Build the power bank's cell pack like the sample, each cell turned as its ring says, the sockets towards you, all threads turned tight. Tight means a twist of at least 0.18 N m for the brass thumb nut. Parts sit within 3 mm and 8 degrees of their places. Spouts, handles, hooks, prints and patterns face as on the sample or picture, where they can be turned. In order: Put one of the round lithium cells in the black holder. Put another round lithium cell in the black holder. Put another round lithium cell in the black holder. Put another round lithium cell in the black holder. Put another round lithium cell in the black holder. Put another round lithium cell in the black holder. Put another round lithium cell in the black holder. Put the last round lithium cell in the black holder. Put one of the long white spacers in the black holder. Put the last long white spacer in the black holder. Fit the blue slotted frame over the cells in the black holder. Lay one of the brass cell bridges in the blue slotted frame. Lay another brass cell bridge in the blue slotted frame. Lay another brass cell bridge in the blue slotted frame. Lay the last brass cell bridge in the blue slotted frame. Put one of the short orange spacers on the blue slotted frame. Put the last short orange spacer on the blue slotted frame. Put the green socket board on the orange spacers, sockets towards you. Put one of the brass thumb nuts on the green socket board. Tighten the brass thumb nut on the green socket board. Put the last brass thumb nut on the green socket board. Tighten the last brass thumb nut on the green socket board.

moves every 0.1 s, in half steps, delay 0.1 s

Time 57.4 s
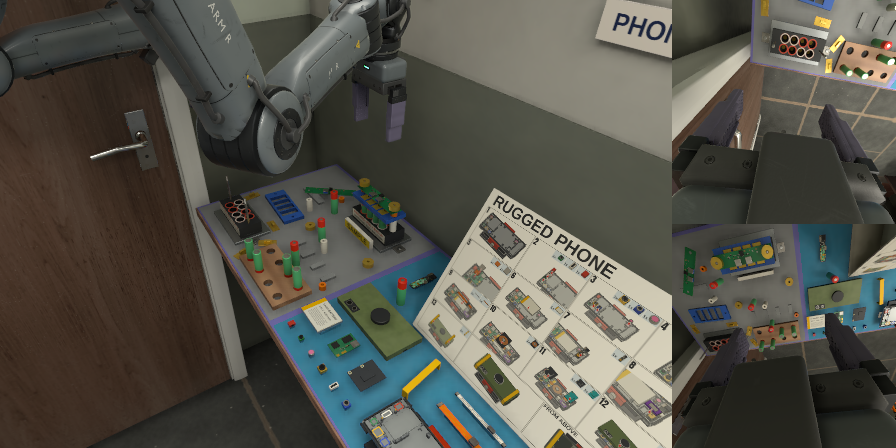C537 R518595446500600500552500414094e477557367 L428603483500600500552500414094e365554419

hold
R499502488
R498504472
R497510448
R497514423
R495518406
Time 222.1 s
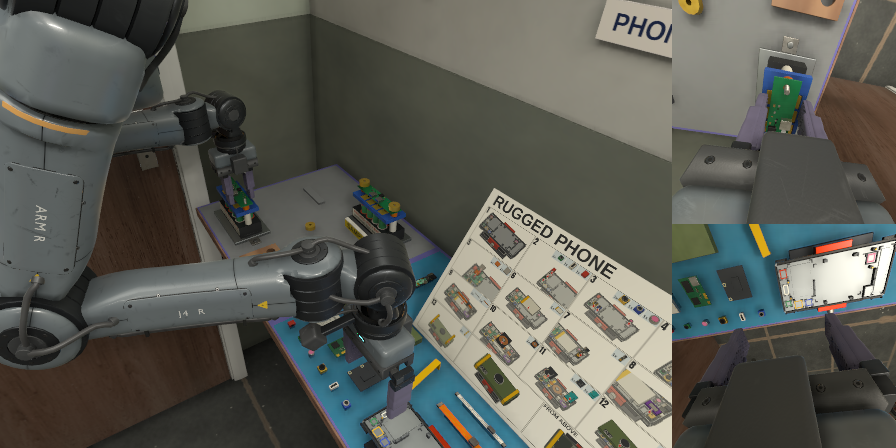C537 R513647346500600500552500414094e424590330 L442652474502600498415500448039e368591423

hold
hold
L500488500
L500476500
L500472500
L500474500498492501500
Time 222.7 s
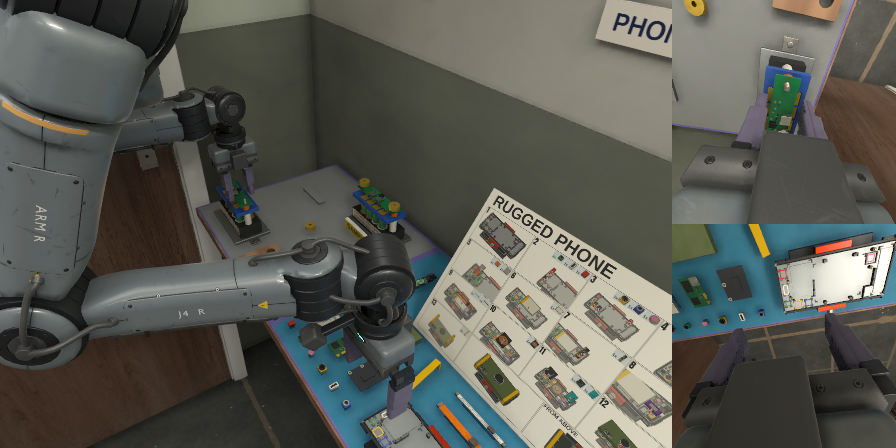C537 R513647346500600500552500414094e424590330 L443649474502600498415501448039e367591423

L500484500500454500500
L501496502500412500500
L498500501500396500500
L500500500500392500500
L500500500500392500500
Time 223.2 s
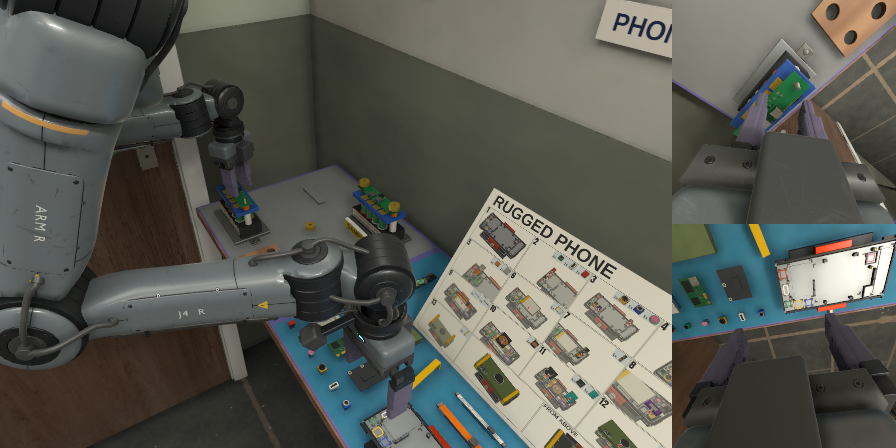C537 R513647346500600500552500414094e424590330 L443646474502600500465500406039e365591427

L501500502500394500500e488502542
L501500502500394500500
L500500500500392500500
L500500500500392500500
L498500501500400500500
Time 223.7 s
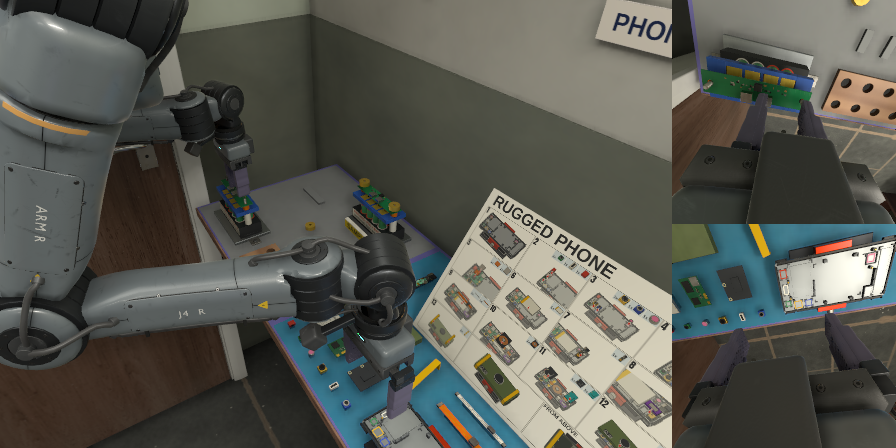C537 R513647346500600500552500414094e424590330 L443646474502600502563501422039e361591439

L498500501499438498500
hold
L500500497
hold
L502498499
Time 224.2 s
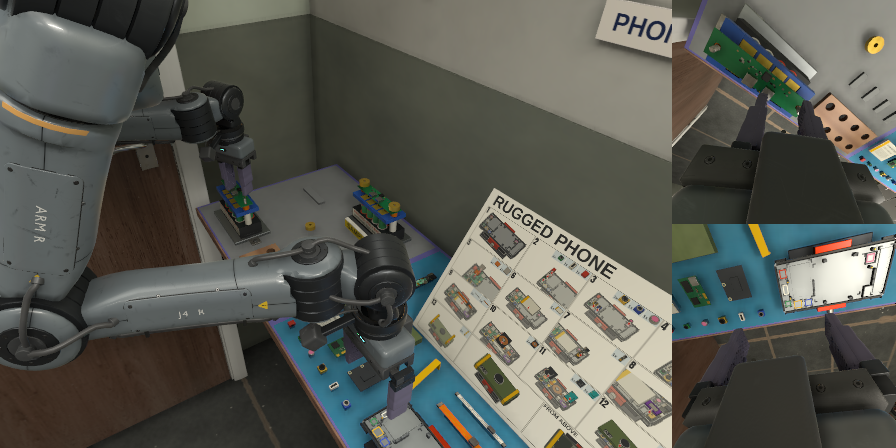C537 R513647346500600500552500414094e424590330 L443646474502600502587500451039e361591444

L507494490500498500500
L516490474e500498544
L531494451498494501500e510500559
L545502432498492501500e526506555
L558518427498488501500e546514534
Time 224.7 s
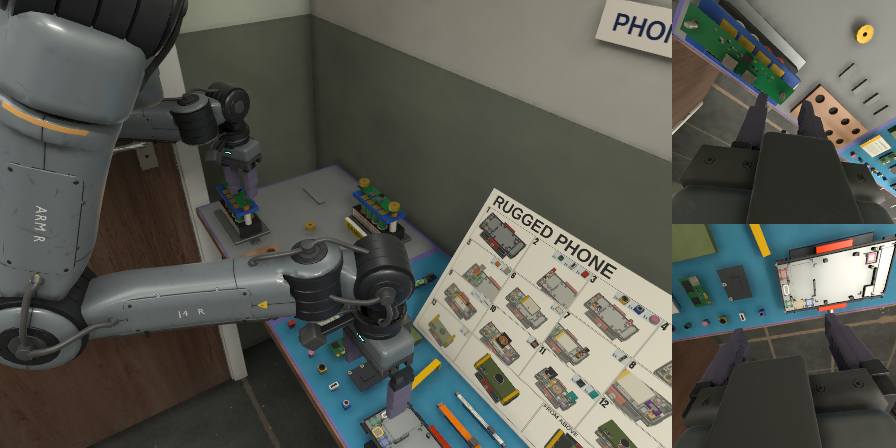C537 R513647346500600500552500414094e424590330 L448645466501600502589500454039e362591452

L567532435498486501500
L577546463499486498500
L583554496499484498500
L578554528497484500500
L571550552497486500500
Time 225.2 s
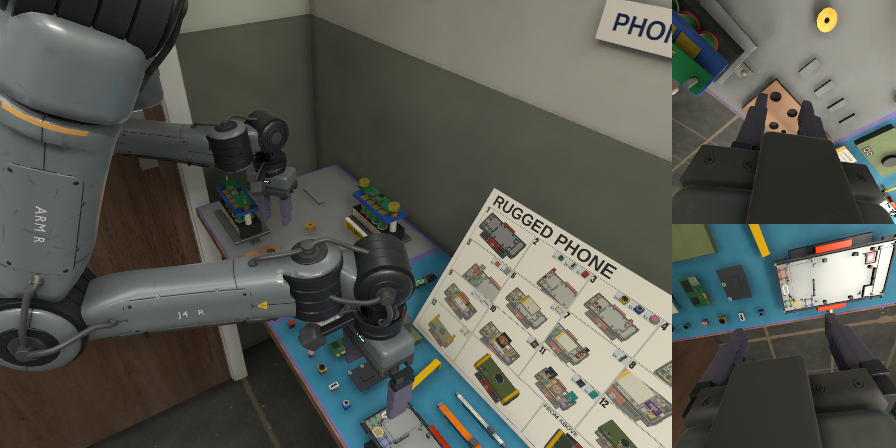C537 R513647346500600500552500414094e424590330 L468656456500600502594500467039e380597451

L559544566500490500500
L547534570500492500500
L533524557500494500500
L522516538502496499500
L508508519502498499500
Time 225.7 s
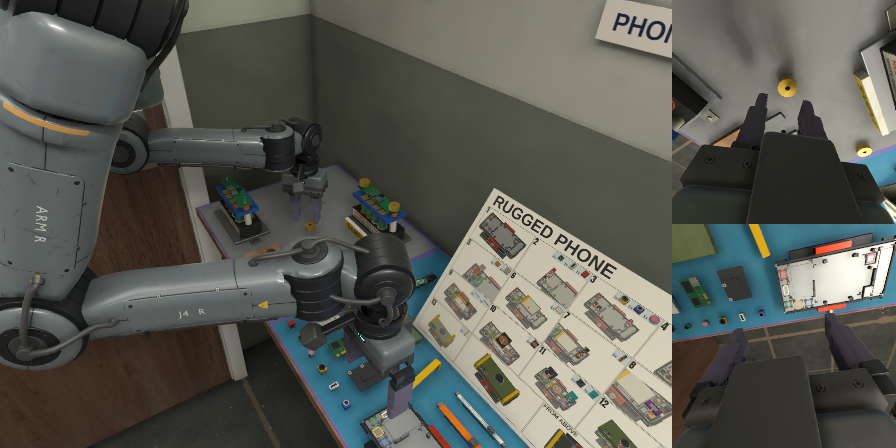C537 R513647346500600500552500414094e424590330 L482666473500600500597500475039e401598441

hold
hold
hold
L501516502
L502532503
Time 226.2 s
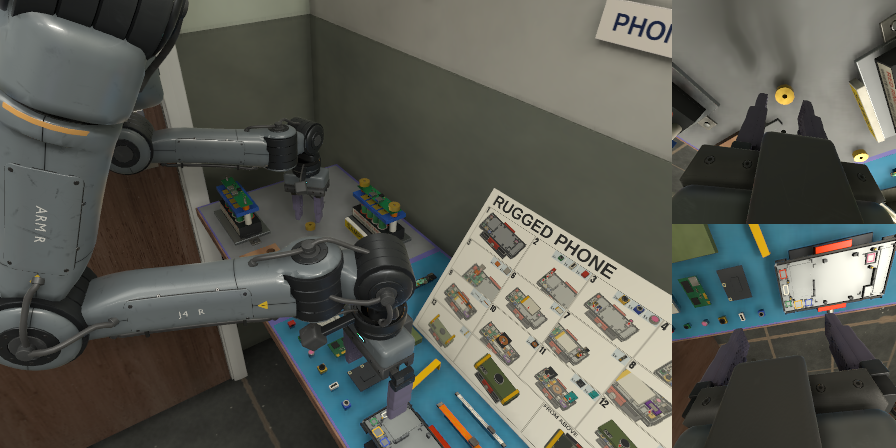C537 R513647346500600500552500414094e424590330 L482667474500600501597500476039e402598441

L501534502
L500530500
L498518501
L500506500
hold
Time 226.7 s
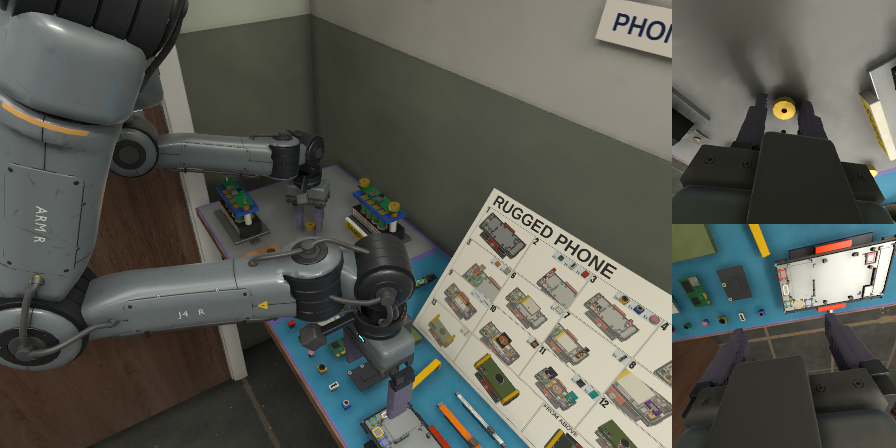C537 R513647346500600500552500414094e424590330 L482674474500600501597500476039e406598438

L500500500500500500480
hold
hold
hold
hold
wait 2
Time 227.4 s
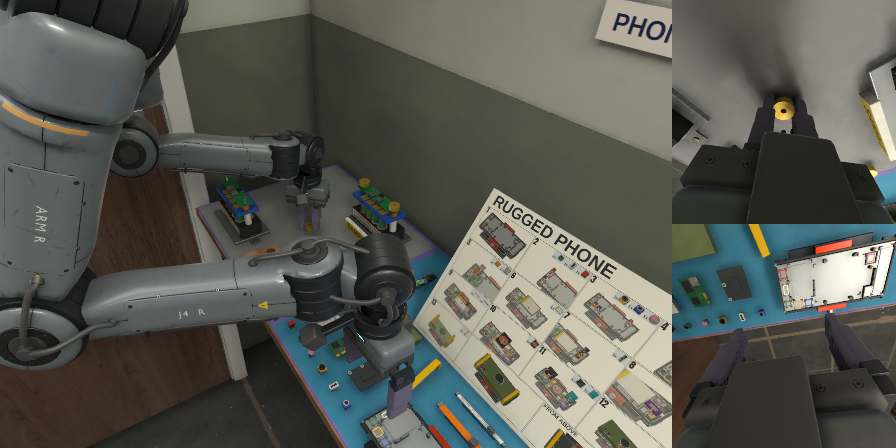C537 R513647346500600500552500414094e424590330 L482675474500600501597500476024e406598437

hold
L498484504
L489468513
L470462534
L450460555
L436456562
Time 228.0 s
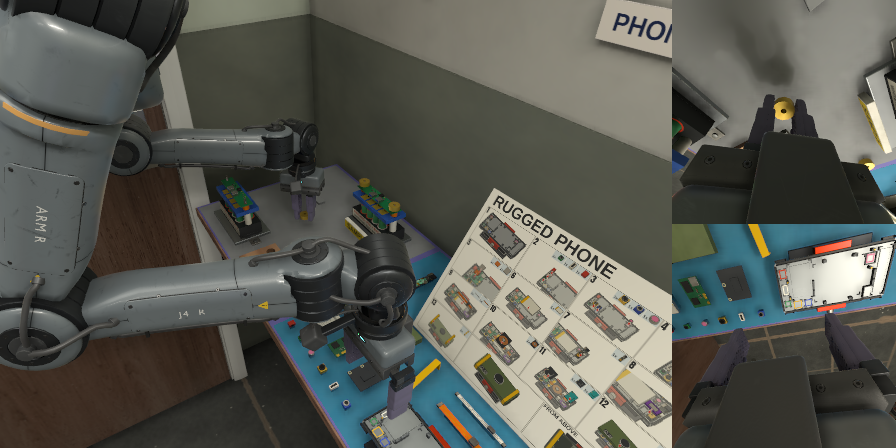C537 R513647346500600500552500414094e424590330 L478668480500600501597500476024e402598440

L429450555
L424444531
L423440505
L430442471
L440448442
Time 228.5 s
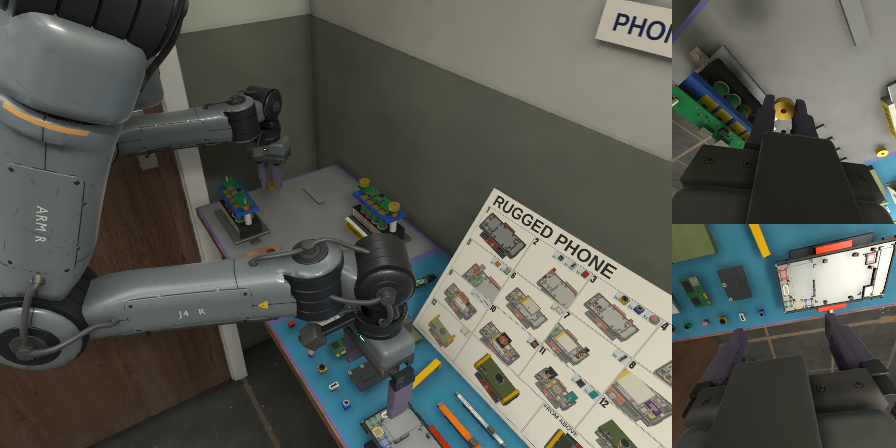C537 R513647346500600500552500414094e424590330 L457652488500600501597500476024e384598444

L451462424
L461474420
L472484436
L484492460
L496498481
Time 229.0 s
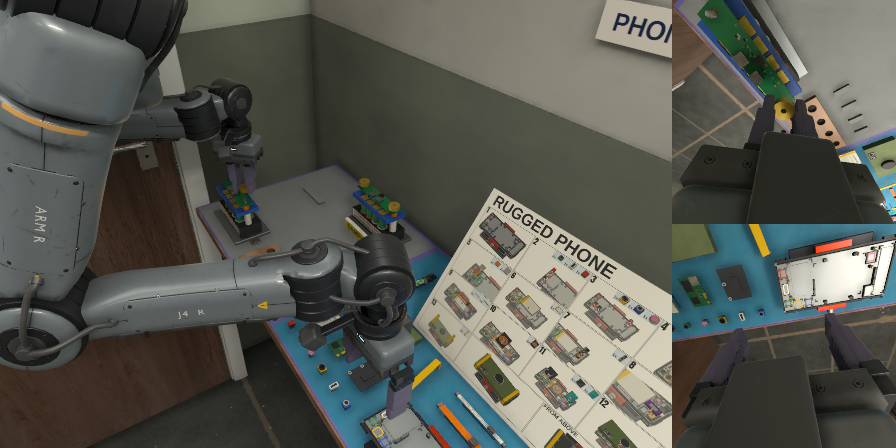C537 R513647346500600500552500414094e424590330 L446644470500600501597500476024e363592448

L501500494
hold
hold
L499510498
L499520498
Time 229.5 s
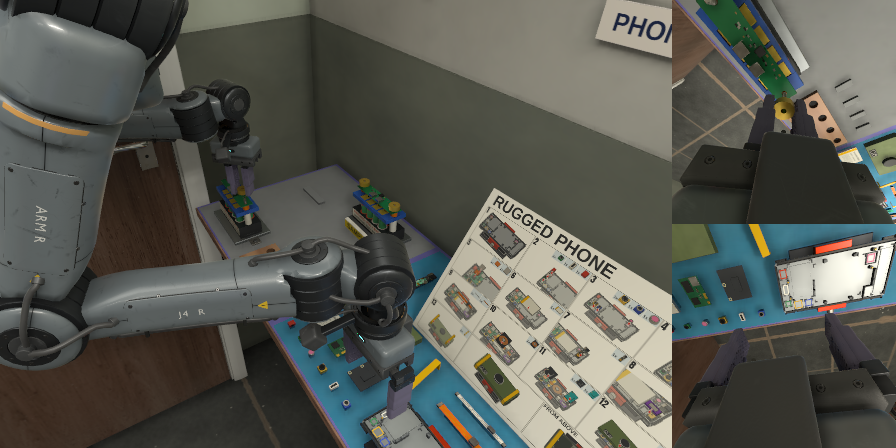C537 R513647346500600500552500414094e424590330 L446644468500600501597500476024e361591448

L499520498
L500518500
L501516502
L501520502
L500516500
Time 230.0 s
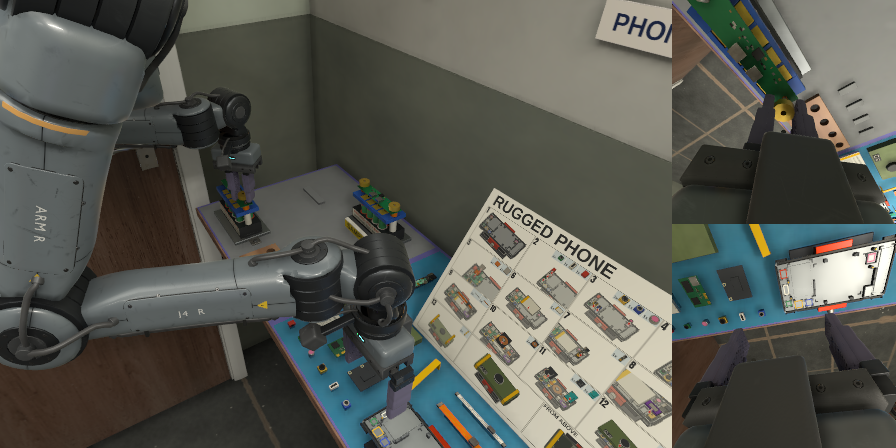C537 R513647346500600500552500414094e424590330 L446648468500600501597500476024e362592444

hold
hold
L500502500
L500496500
L500488500
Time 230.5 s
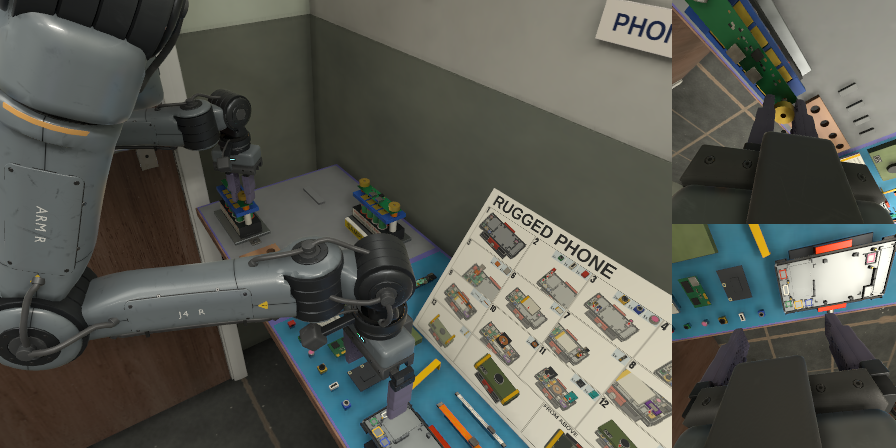C537 R513647346500600500552500414094e424590330 L446649468500600501597500476024e362592443

L500482500
hold
hold
hold
L500500500496500501500
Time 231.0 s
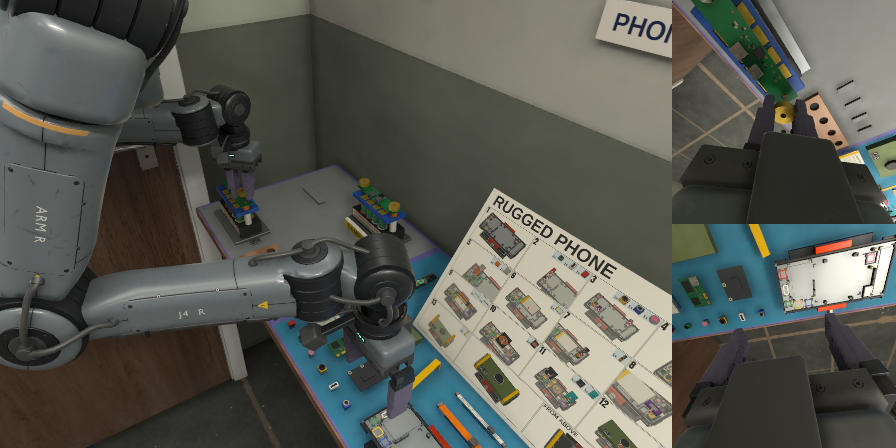C537 R513647346500600500552500414094e424590330 L446646468500600501597500476024e362591446

L500502500492500503500
L502506499492498503500
L501508502494500502500
L500512500496500501500
L500512500
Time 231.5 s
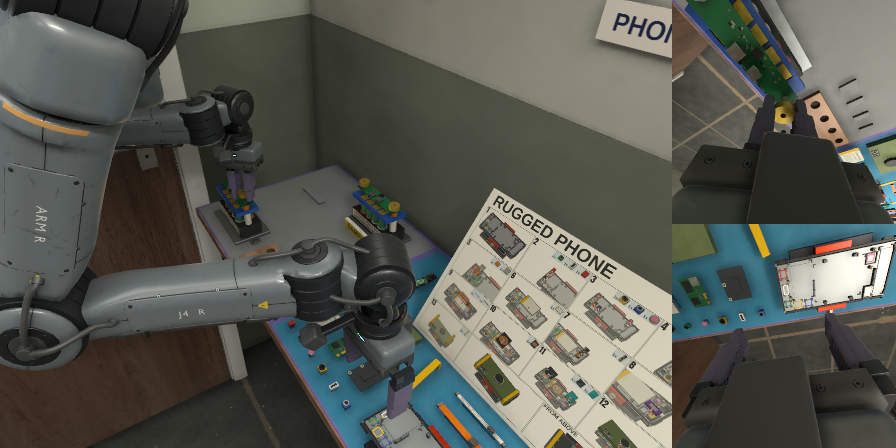C537 R513647346500600500552500414094e424590330 L446648468498600495597500476024e365593441

L500508500
L500504503
L498504501
hold
L497506500
hold
L499506498
hold
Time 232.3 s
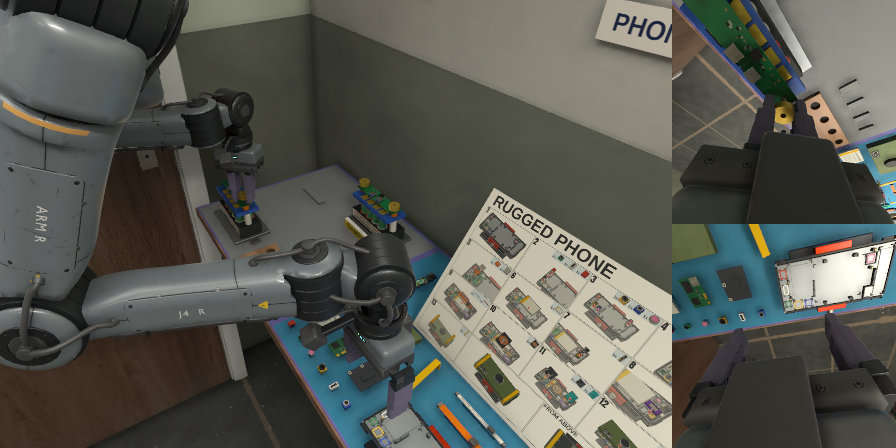C537 R513647346500600500552500414094e424590330 L446649468499600494597500476024e366593439

L500508500
hold
L500508503
hold
L498510501
hold
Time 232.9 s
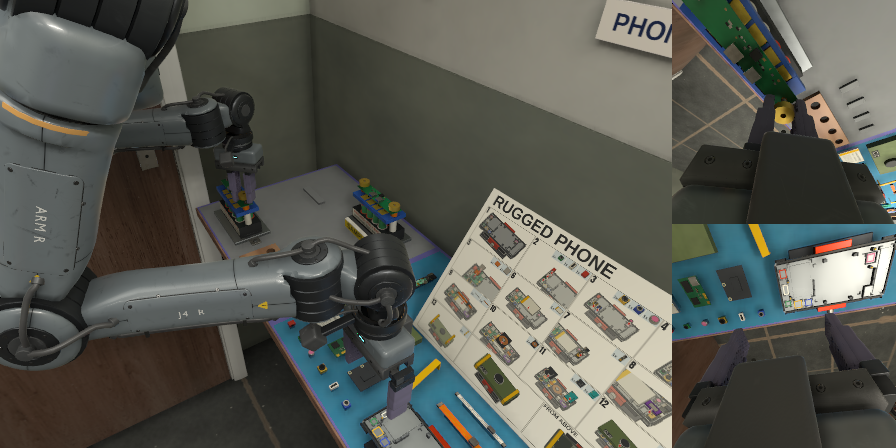C537 R513647346500600500552500414094e424590330 L446649468498600494597500476024e366593439

L497510500
hold
hold
L499510498
L500514500
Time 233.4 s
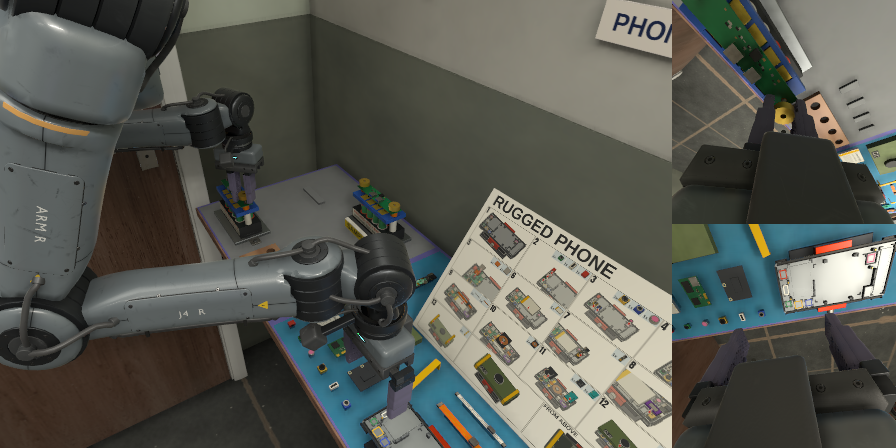C537 R513647346500600500552500414094e424590330 L446649468499600494597500476024e366593439

L498518501
L499514498
hold
hold
L499500498498516501490
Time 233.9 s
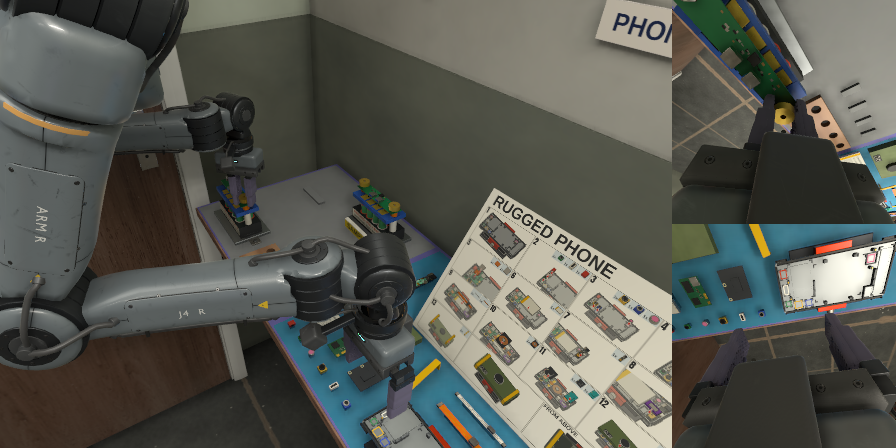C537 R513647346500600500552500414094e424590330 L446651468498600495597500476024e367593438

L499500498498532501500
L499500498500538500500
L499500498500536500510
L499500498500524500509
L499500498500512500500
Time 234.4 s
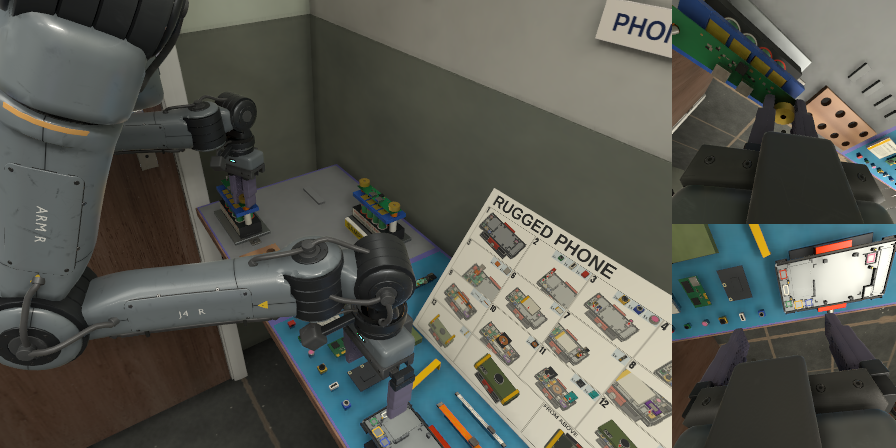C537 R513647346500600500552500414094e424590330 L446651468497600495586500450023e367593438

L499498498503500498500
L499494498505490497500
L500490500507486495500
L502490503507482495500
L501496502506454498500
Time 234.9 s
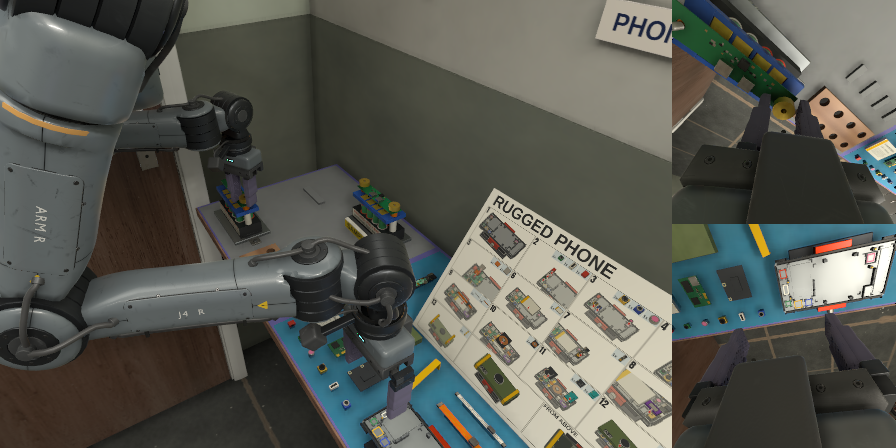C537 R513647346500600500552500414094e424590330 L446650468499600499589500454032e364592439

L500498500502424499500
L501500502500412500500
L502500499500410500500
L500500500500410500500
L498500501500412500500
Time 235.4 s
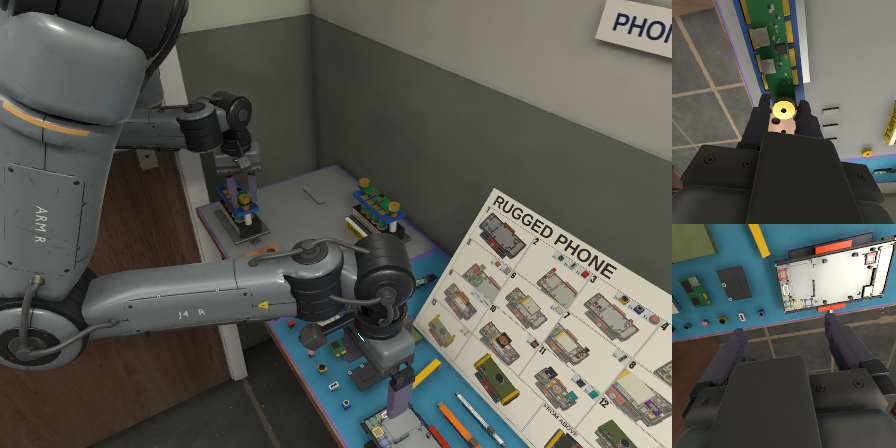C537 R513647346500600500552500414094e424590330 L446649468500600501596500527032e364592447

L500500500500412500500
L500500500500416500482
L500500500500446500500
L500500500500478500500
hold
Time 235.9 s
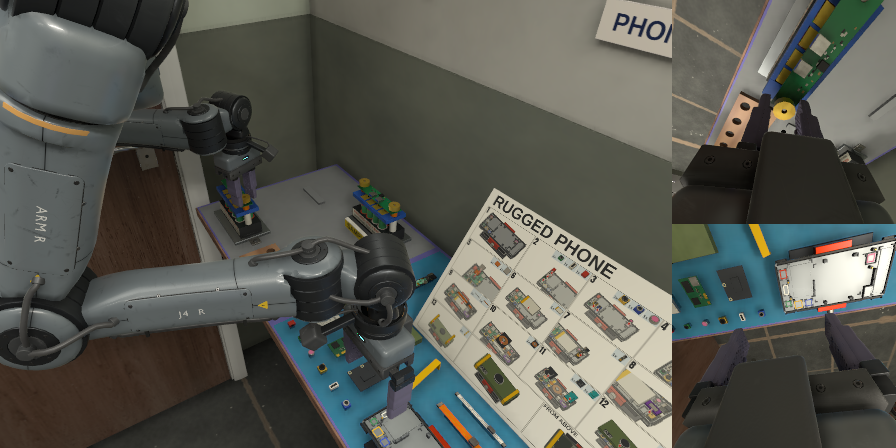C537 R513647346500600500552500414094e424590330 L446649468500600501559500581026e366592453

hold
L499500498498500501500
hold
hold
hold
L499502498500546500500e497500492
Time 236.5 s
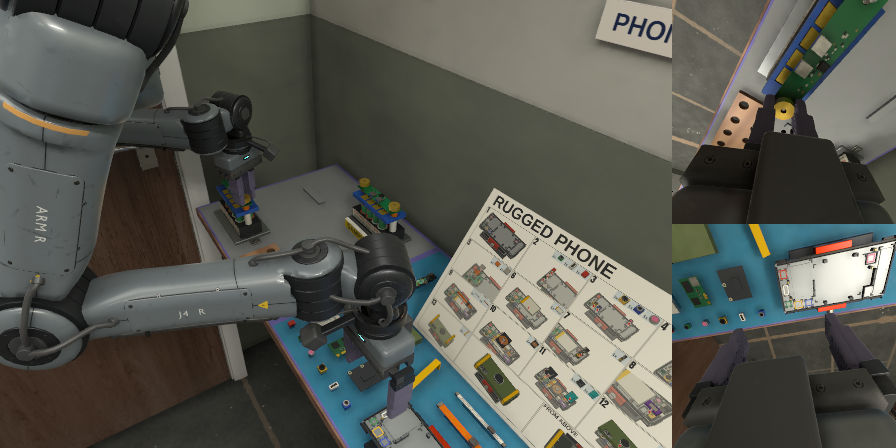C537 R513647346500600500552500414094e424590330 L446649469499600500557500582023e366592453

L499502498500590500500
L499502498500604500500
L499502498500606500500
L499502498500606500500
L499502498500606500500
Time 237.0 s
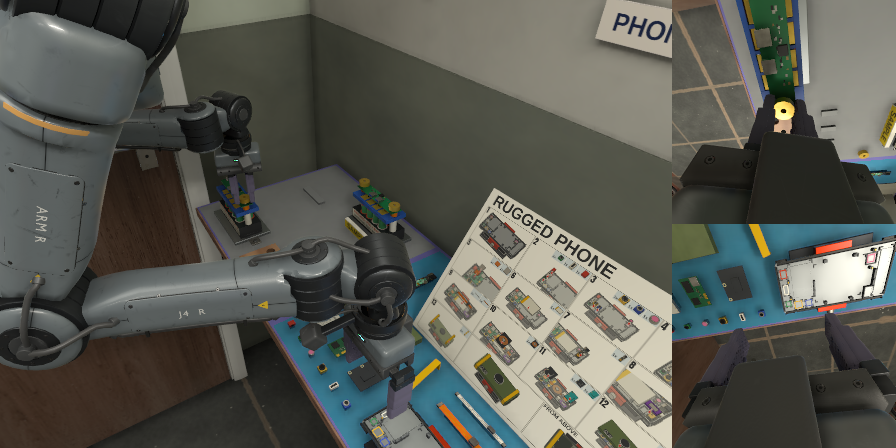C537 R513647346500600500552500414094e424590330 L446649469500600501599500511023e364592447

L499502498500604500500
L499502498500604500500
L499502498500606500500
L499502498500606500500
L499502498500606500500
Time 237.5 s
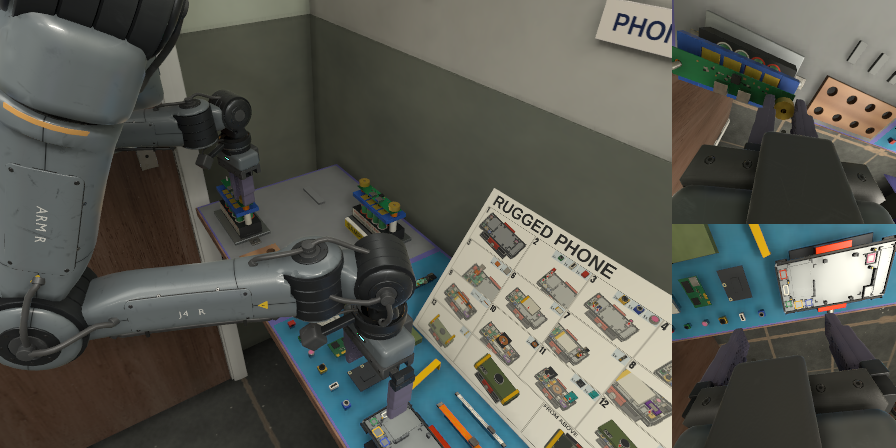C537 R513647346500600500552500414094e424590330 L446649469501600500562500421023e363592438

L499502498500604500500
L499502498500604500500
L499502498500606500500
L499502498500606500500
L499502498500604500500
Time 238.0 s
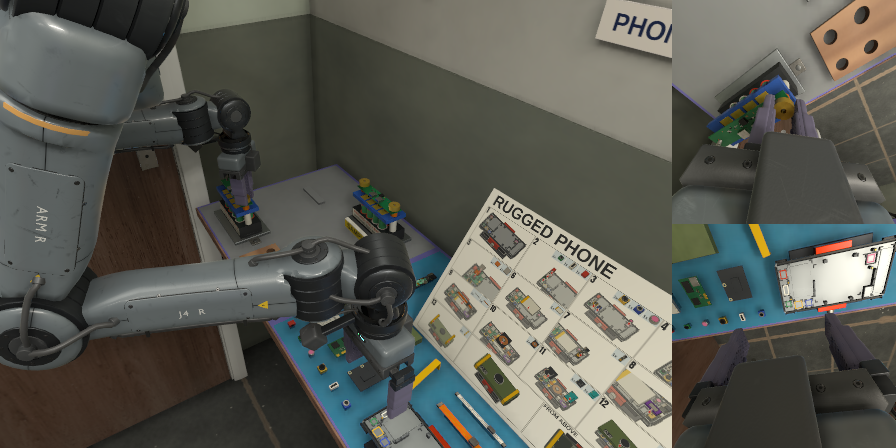C537 R513647346500600500552500414094e424590330 L446649469501600500466500406023e364591429

L499502498500604500500
L499502498500606500500
L499500498500606500500
L499500498500604500500e514500485
L499500498500604500500
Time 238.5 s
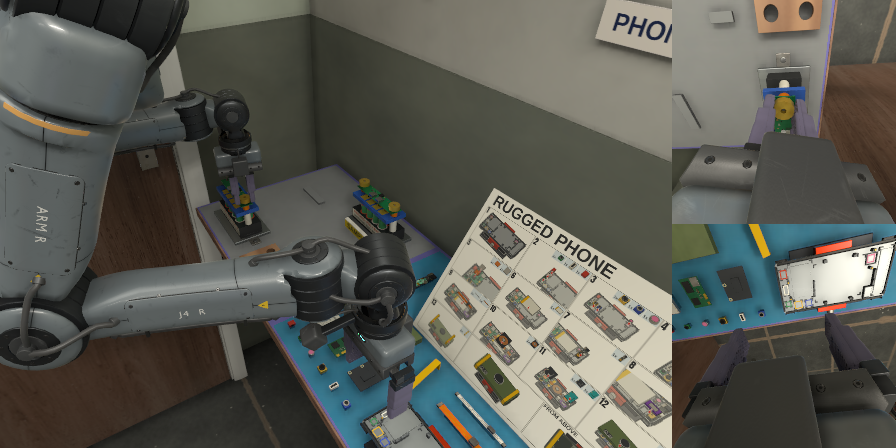C537 R513647346500600500552500414094e424590330 L446650469500600500402500480023e369591423

L499502498500604500500
L499502498500606500500
L499502498500606500500
L499500498500604500500
L499500498500596500510
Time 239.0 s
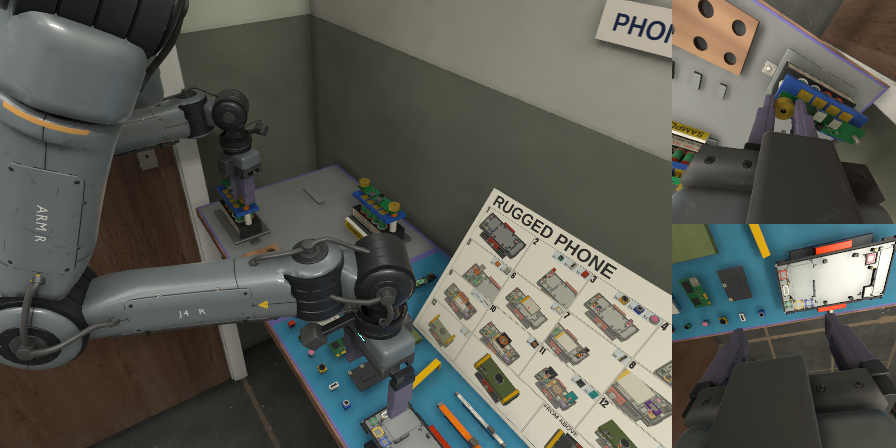C537 R513647346500600500552500414094e424590330 L446650469500600500431500573023e374592419

L499500498500562500509
L499500498500524500500
L499500498500496500500
L499500498500474500500
L501500502500440500500
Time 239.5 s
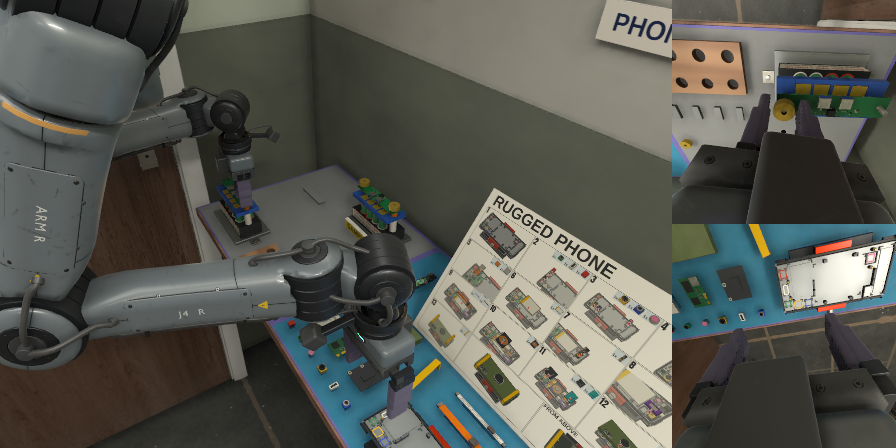C537 R513647346500600500552500414094e424590330 L446650468499600500459500591032e378592417

L501500502500410500500
L500500500500398500500
L500500500500396500500
L500500500500396500500e473496517
L501500502500398500500
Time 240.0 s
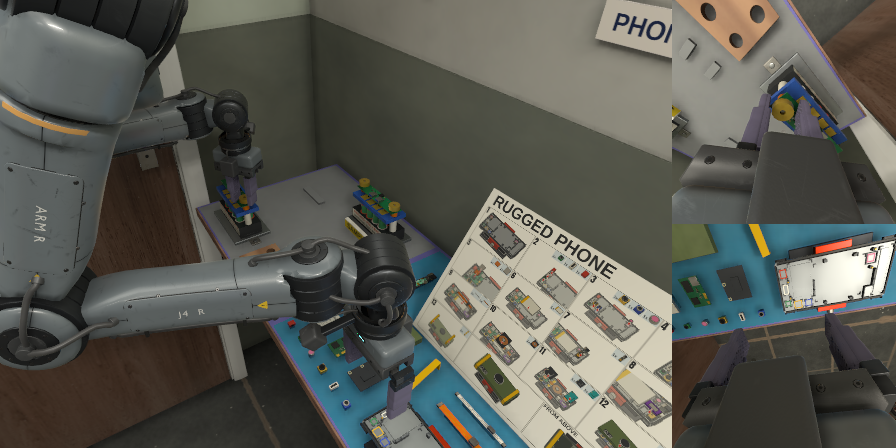C537 R513647346500600500552500414094e424590330 L446650468500600499404500526032e373592420

L500500500500398500500
L500500500502396499500
L500500500500396500500
L500500500500396500500
L502500499500398500500
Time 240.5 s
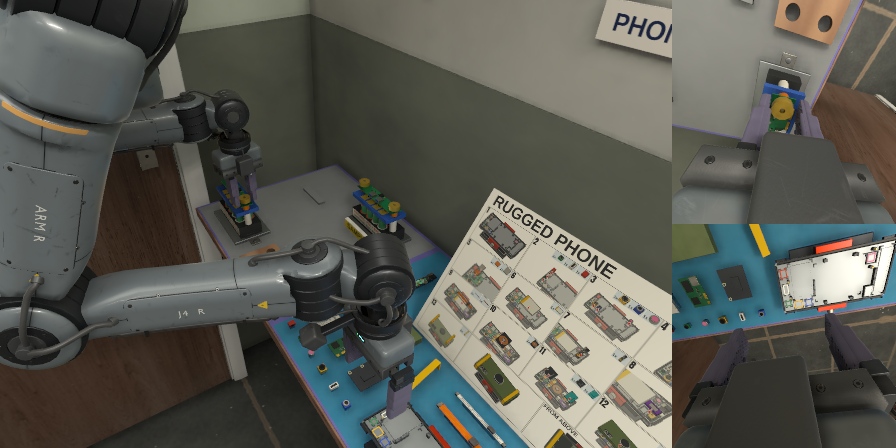C537 R513647346500600500552500414094e424590330 L446650468501600499426500433032e367591425

L500500500500398500500
L500500500500396500500
L501500502500396500500
L501500502500398500500
L500500500500398500500
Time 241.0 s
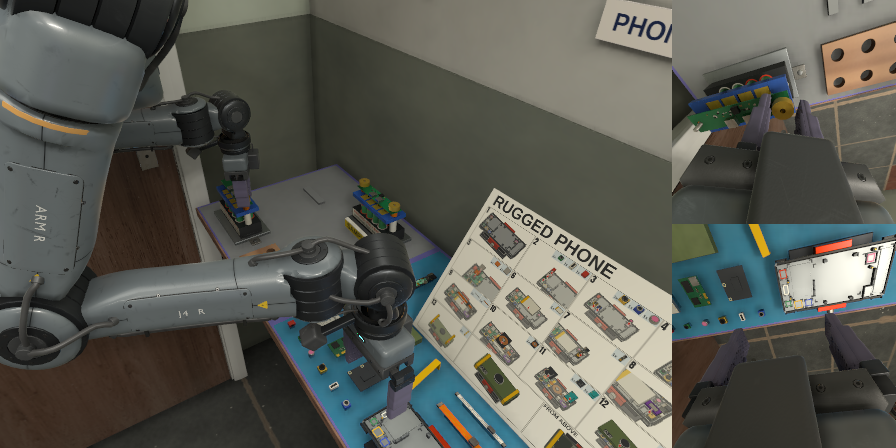C537 R513647346500600500552500414094e424590330 L446650468501600500517500401032e363591431

L500500500500396500500
L500500500498396501500
L500500500498398501500
L500500500500396500500e503504539
L500500500500396500500
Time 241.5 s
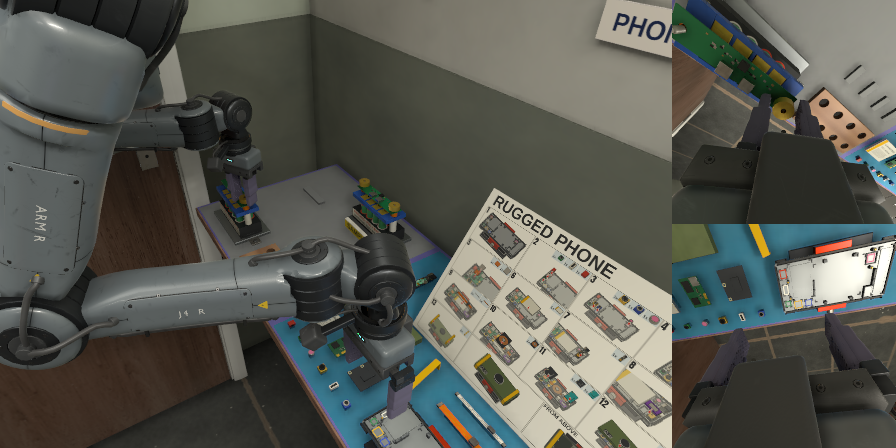C537 R513647346500600500552500414094e424590330 L446650468500600500592500461032e363592440

L500498500500398500500
L499500498500398500500
L500500500500396500500
L500500500500396500500
L500500500500404500482
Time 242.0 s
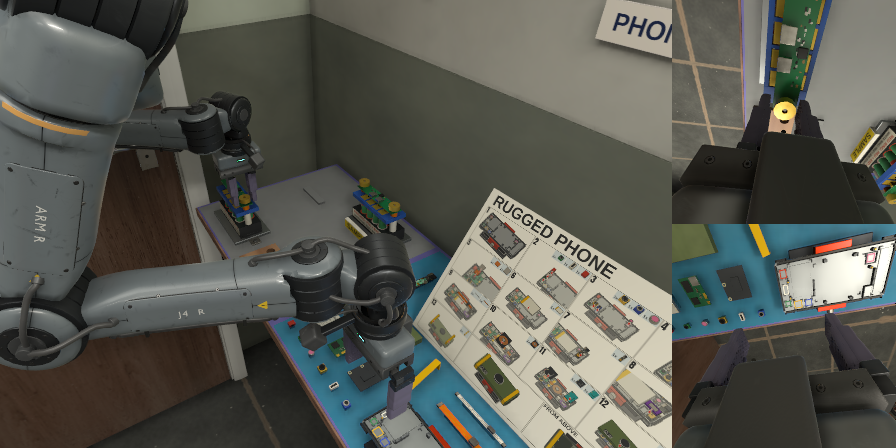C537 R513647346500600500552500414094e424590330 L446650468500600501582500557032e365592450

L500500500498438501500
L500500500500474500500
hold
hold
hold
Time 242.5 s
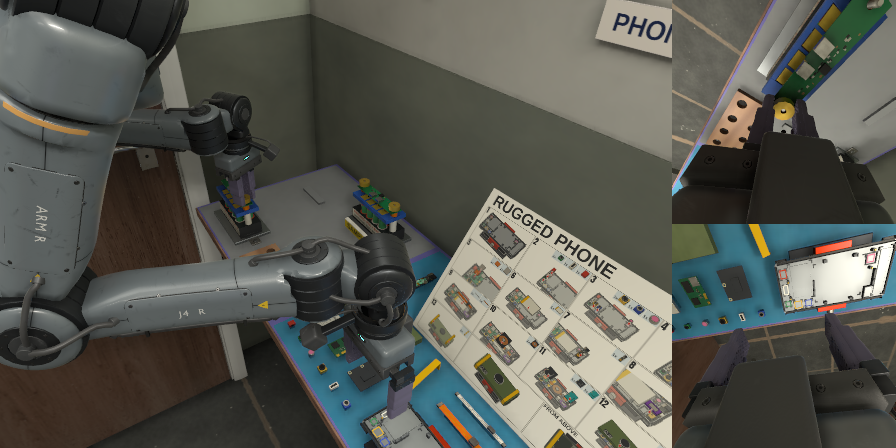C537 R513647346500600500552500414094e424590330 L446650469500600501554499584024e366592454

hold
hold
L499500498498546501500
L499500498498590501500
L499500498500604500500
L499500498500606500500
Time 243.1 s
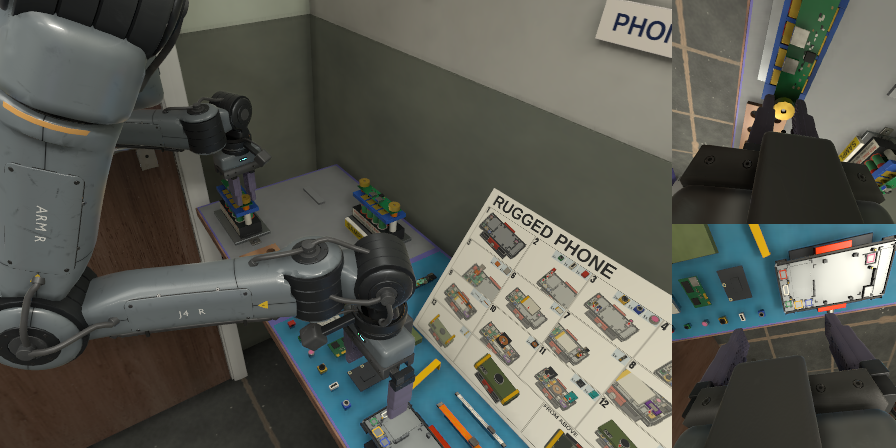C537 R513647346500600500552500414094e424590330 L446650469500600501585500553024e365592451

L499500498500606500500
L499500498500608500500
L499500498500608500500
L499500498500606500500
L500500500501606502500
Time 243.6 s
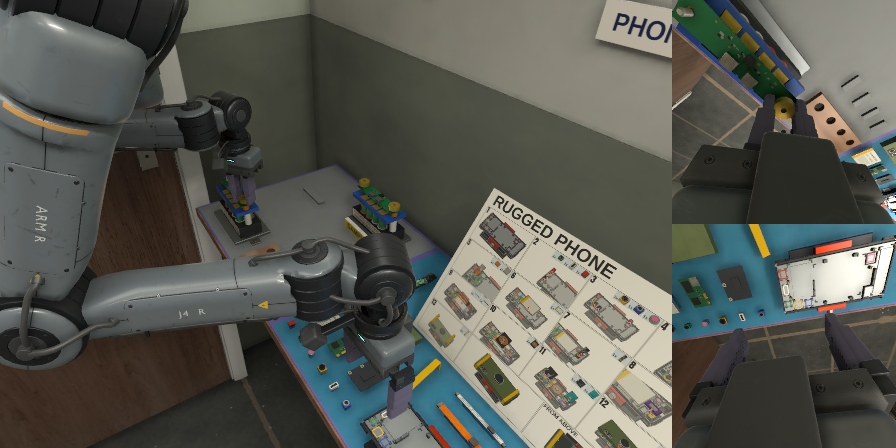C537 R513647346500600500552500414094e424590330 L446650468501600501589500455023e363592440

L500500500500606500500
L500500500500606500500
L500500500500606500500
L500500500500604500500
L502500499500606500500
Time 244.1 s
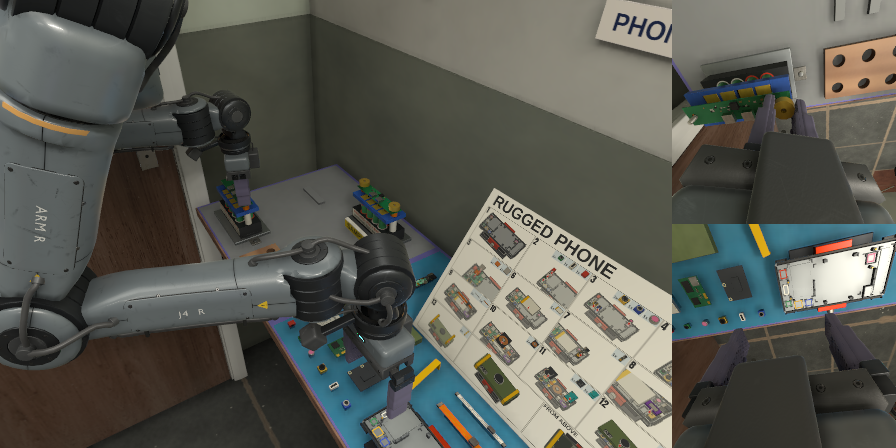C537 R513647346500600500552500414094e424590330 L446650469501600500508500400023e363591432

L500500497500606500500
L500500497500606500500e507500483
L500500497500606500500
L500500497500606500500
L500500497500604500500
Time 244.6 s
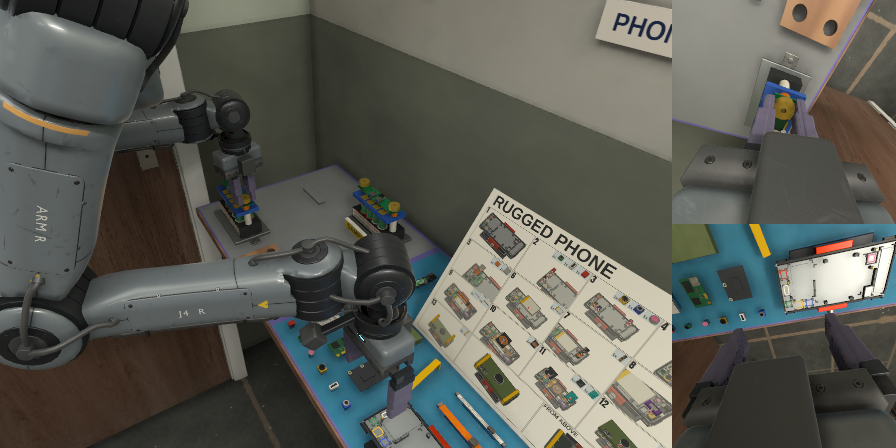C537 R513647346500600500552500414094e424590330 L446650469500600500419500442023e366591426

L500500497500606500500
L499500496500606500500
L499500496500606500500
L498500497498606501500
L498500497498606501500
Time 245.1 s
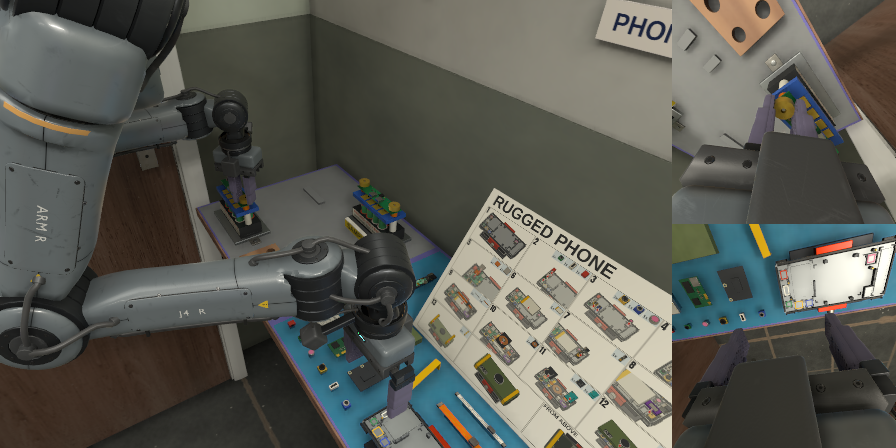C537 R513647346500600500552500414094e424590330 L446650469500600500408500539023e371592421

L498500497498606501500
L498500497498598501510e522502489
L498500497498562501509
L498500497498524501500
L496500498500496500500
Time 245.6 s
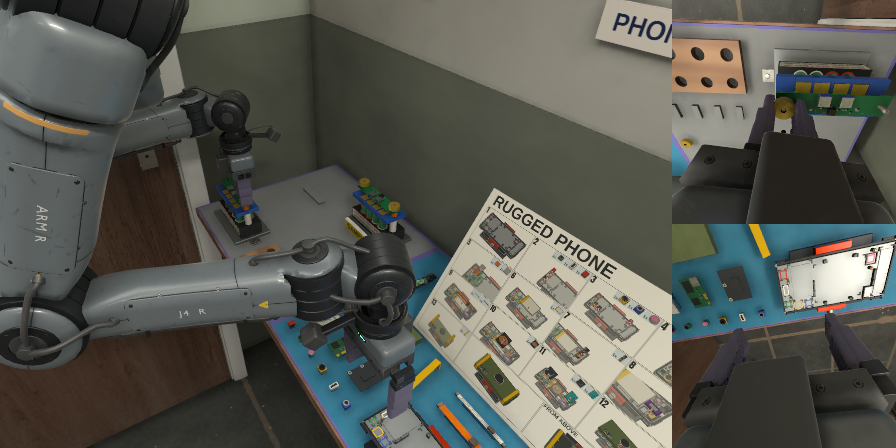C537 R513647346500600500552500414094e424590330 L446650469500600500463500593024e377592418

L499500498500474500500
L501500502498440501500
L503500500498410501500
L502500499500398500500
L498500501500396500500
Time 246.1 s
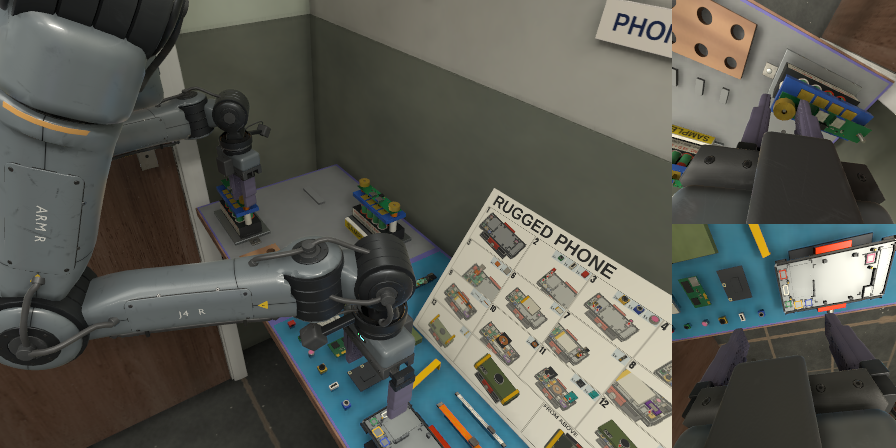C537 R513647346500600500552500414094e424590330 L446650468500600499422500562032e375592419

L498500501500396500500
L502500499500396500500
L500500500501398502500
L500500500501398502500
L500500500500396500500
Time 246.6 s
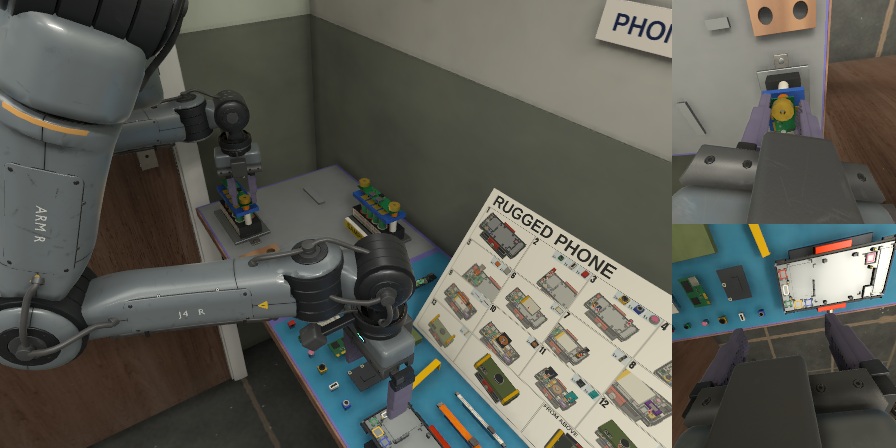C537 R513647346500600500552500414094e424590330 L446650468500600499405500468032e369591423

L500500500500396500500
L500500500500396500500
L501500502500398500500
L500500500500398500500
L500500500500396500500
